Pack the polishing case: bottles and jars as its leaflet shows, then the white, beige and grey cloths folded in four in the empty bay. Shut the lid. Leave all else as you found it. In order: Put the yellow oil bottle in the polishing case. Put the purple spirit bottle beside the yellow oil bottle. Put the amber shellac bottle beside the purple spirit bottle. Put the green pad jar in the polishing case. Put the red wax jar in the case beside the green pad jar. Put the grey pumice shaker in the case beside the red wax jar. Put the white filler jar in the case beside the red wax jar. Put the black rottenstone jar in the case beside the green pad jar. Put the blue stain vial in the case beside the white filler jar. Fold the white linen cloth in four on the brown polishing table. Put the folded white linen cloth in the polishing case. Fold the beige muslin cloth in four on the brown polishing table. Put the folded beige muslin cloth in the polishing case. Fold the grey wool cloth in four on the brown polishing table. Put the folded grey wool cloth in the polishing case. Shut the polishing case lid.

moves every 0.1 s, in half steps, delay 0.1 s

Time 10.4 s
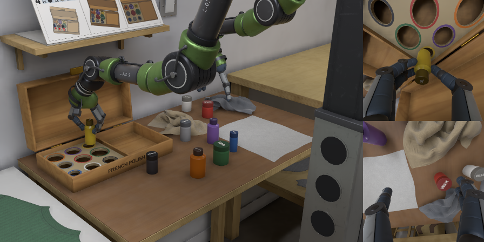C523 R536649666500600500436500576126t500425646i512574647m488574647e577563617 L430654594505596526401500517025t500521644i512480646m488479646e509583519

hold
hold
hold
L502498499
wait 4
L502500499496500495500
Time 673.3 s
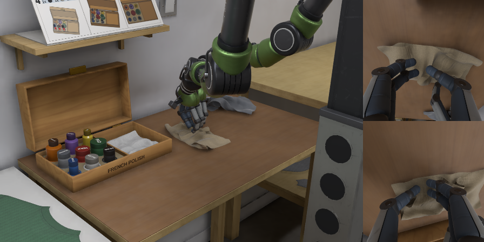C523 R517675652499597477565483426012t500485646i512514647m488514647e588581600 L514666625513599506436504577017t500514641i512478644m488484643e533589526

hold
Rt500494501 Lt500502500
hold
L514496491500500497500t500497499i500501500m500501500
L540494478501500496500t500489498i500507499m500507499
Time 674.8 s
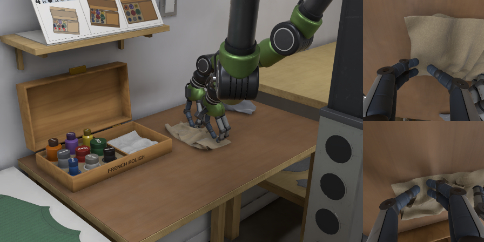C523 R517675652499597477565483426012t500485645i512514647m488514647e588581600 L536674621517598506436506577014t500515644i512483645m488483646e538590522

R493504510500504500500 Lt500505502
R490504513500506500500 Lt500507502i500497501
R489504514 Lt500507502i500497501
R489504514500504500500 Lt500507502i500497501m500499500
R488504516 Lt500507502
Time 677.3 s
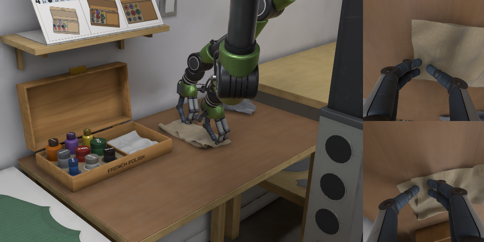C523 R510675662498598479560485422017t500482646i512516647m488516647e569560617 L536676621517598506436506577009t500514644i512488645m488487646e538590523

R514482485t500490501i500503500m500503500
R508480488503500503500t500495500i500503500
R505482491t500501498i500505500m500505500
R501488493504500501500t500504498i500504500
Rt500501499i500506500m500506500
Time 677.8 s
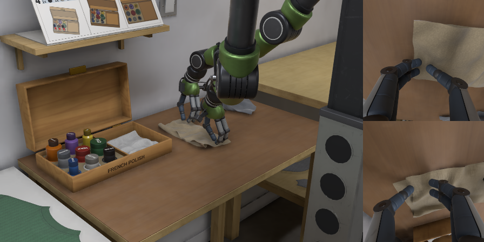C523 R511672660497598480561486422031t500472647i512520647m488520647e581575606 L536676621517598506436506577010t500514644i512488645m488486647e538590523

R499498499
R496498502503502503500t500497500i500505500m500505500
Rt500497500i500504500m500504500
R497498500503500503500t500496500i500504500m500504500
R497498500504500501500t500496500i500505500m500505500
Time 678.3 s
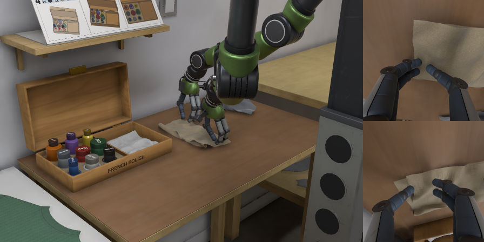C523 R511672660495598482560489421038t500472646i512527647m488527647e582576605 L536676621517598506436506577010t500514644i512488645m488486647e538590523

R497500500t500496500
R497506500t500496500i500504500m500504500
R499514501501500501500
R499520501
R500522500
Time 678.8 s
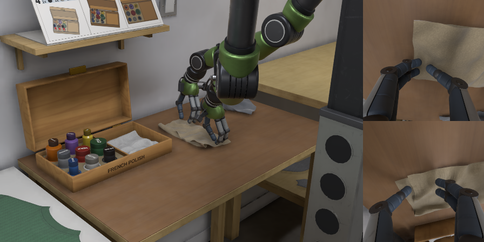C523 R510673661495599484560491421049t500466646i512532647m488532647e581576605 L536676621517598506436506577010t500514644i512488645m488486647e538590523

R504516496
R510506490
R514502485
R516502483
R518502481499500499500
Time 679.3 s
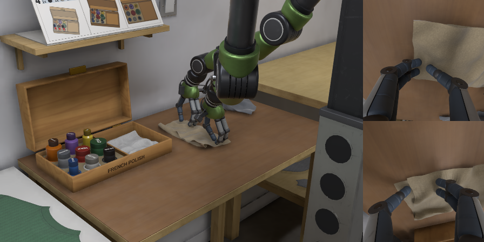C523 R510675660494599485560492421051t500465646i512533647m488533647e581575605 L536676621517598506436506577010t500514644i512488645m488486647e538590523

R516502480
R516502480t500501500
R515502481
R516502483
R516502483497500497500t500502499
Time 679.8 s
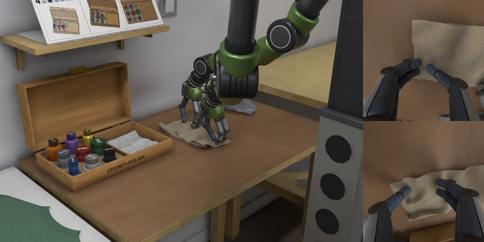C523 R513675657494599485560491421051t500465646i512533647m488533647e585580601 L536676621517598506436506577010t500514644i512488645m488486647e538590523

R516502483
R516502483
R516500483
R515500484
R510500487
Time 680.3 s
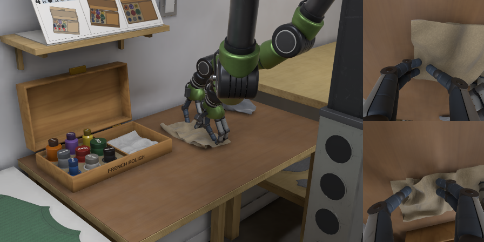C523 R516675654495599484560490421049t500466645i512533647m488533647e589582598 L536676621517598506436506577010t500514644i512488645m488486647e538590523

Rt500500501
hold
hold
hold
R504488496496498496500t500501500i500499500m500499500 L492490500
R508476491491498495500t500509499i500493499m500493499 L480478503
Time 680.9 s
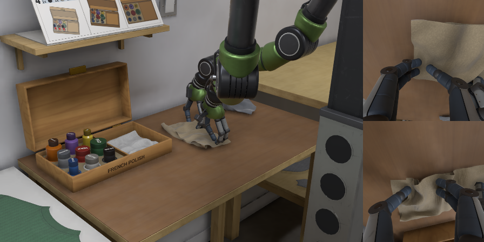C523 R517675653495599484560490421050t500466646i512533647m488533647e591583596 L536676621517598506436506577010t500514644i512488645m488486647e538590523

R511478491490498493500t500519495i500485497m500485497 L468482508499500501500t500498500i500501500m500503499
R511490491491498495500t500529489i500477493m500477493 L462494508t500493498i500504499m500506498
R508506491t500496501i500502501m500502501 L471512508t500491496i500506497m500508497
R504512496497500497500i500509503 L484520502t500502501i500498501m500498501
R501510499 L500518494
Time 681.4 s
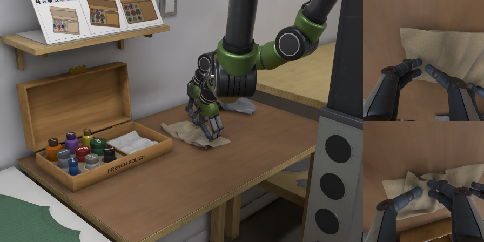C523 R519673651499598478561483422012t500487640i512516643m488516643e591584596 L530674623516599506436506577003t500510643i512490645m488491645e537589525

Rm500505501 L504510493
Lt500504502i500496502
R501498499 L500498500t500505502i500495502
hold
L500500500t500505502i500494502
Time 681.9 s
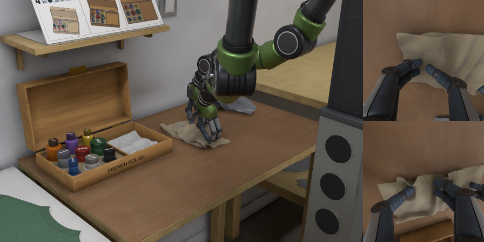C523 R519674651500598478560483422040t500471645i512528647m488528647e590583597 L530676623516599506436506577008t500512644i512489645m488487647e537589525

Lt500505502
Li500496502
Lt500505502
Lt500505502
hold
R499500499 L500506497i500497501
R497502500 L498510496
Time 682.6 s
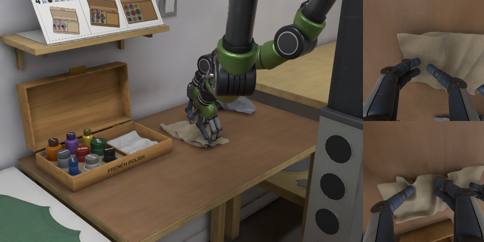C523 R520674651500598478560483422040t500471645i512528647m488528647e590583597 L530675623516599506436506577012t500515646i512485647m488487647e537589526

R496502502 L503510491
L508510486
L512510481i500498501
R497500500 L515510475t500505501
L518512473t500503501i500498500
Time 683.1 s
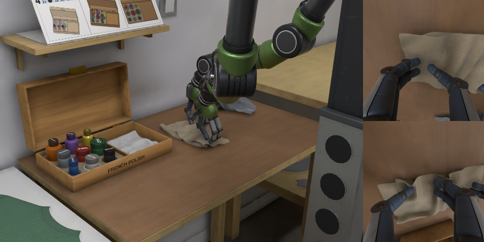C523 R519675652500598478560482422039t500471645i512528647m488528647e589582598 L530675622516599507436505577015t500517646i512485647m488487647e537589524

R499500501t500499501 L520512470i500499500
L520512470t500499500
R499500501 L519512471t500497500i500501500
L519512471
R499500501 L519512471t500496500i500502500
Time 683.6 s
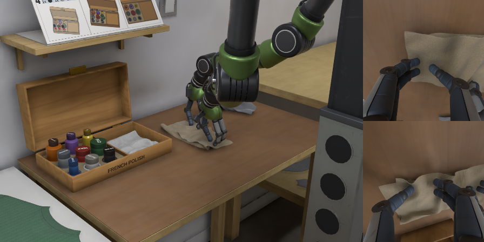C523 R518675652500598478560483422039t500472645i512528647m488528647e589582598 L533675618515599507436504577016t500519646i512485647m488487647e538591520

L519512471t500496500
Rt500497501 L519512471i500501500
R500500500 L519512474t500497500
Rt500496500 L519512474t500497499i500499500
R500500500t500496500 L516510477t500497499
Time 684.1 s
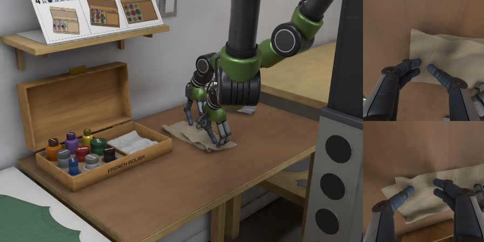C523 R518675652500598478560483422039t500472646i512528647m488528647e588582599 L537675615515599507436504577012t500516646i512487647m488487647e538591516

Lt500497499i500498500
hold
L504510490
Rt500496501 Li500498500
Lt500497499
R501494499 L503504491
R501480499 L503488491t500496500
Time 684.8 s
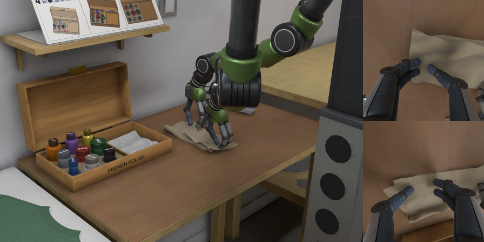C523 R518675653500598478560483422040t500471645i512528647m488528647e588581599 L538676613515599507436505577013t500516645i512486646m488487647e539592514

R501466499 L507472493497500497500i500499501
R504462496t500500499 L524460495498502490500t500499500i500500501
R507464493t500502500 L541460494498504482500t500502500
R511474491t500503500 L554468493498504476500i500501500
R510478493t500502500 L555476494498504476500
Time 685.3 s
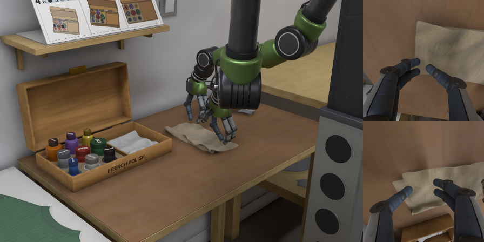C523 R519669652500598478560483422042t500469646i512528647m488528647e591583596 L542670612522597505438510577011t500514645i512485647m488487647e539592512

R510484495 L551484496496504477500
R508488494 L542488496498504482500
L525492496498502487500
R503496497
L506498497
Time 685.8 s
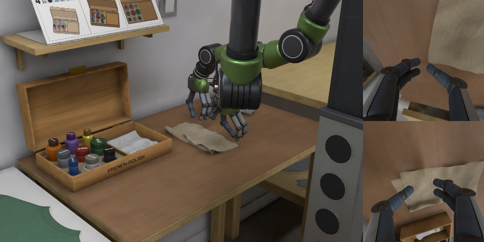C523 R520666651500598478560483422040t500471646i512528647m488528647e593585594 L551667611535594503441520579012t500515645i512485647m488487647e539592511

hold
hold
L504516498
L507532498
L508540500
L507540501
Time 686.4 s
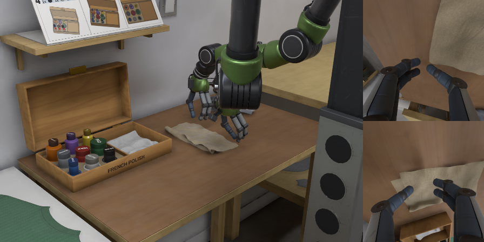C523 R520666651500598478560483422040t500471646i512528647m488528647e593585594 L552669611535594502442520579012t500515645i512485647m488487647e539592512

L504532498
L501524499
L499514501
L495506506
L492506506t500502501
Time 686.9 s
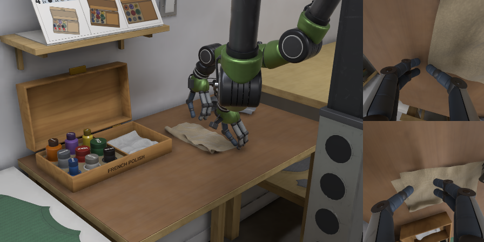C523 R520666651500598478560483422040t500471646i512528647m488528647e593585594 L553675612535594503442520579010t500513644i512485647m488487647e539592515

L489504509t500504502
L488504510t500506503
L488502510t500507503
L489502509t500508503
L489504509t500509503
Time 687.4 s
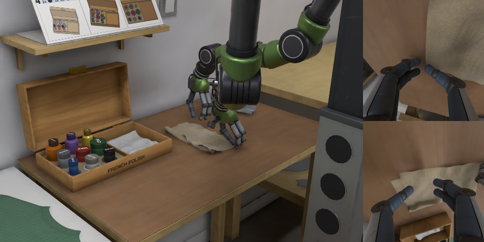C523 R520666651500598478560483422040t500471646i512528647m488528647e593585594 L551676614535593503442520579007t500510644i512485647m488487647e539591517

L488504510t500510503
L489504509t500511503
L492504506
Lt500511504
Lt500511504
